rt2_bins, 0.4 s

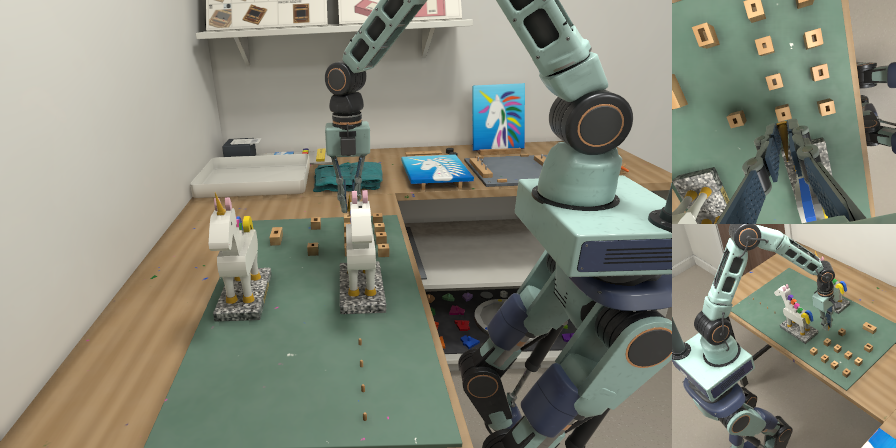R 457 -167 141, 0 0 -100, -100 -2 0, 12. Base. Camera 453 825 547, 3 -91 -42, -100 -2 -4

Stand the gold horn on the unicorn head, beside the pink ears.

0 124 184 176 127 128 128 241 128 128 128
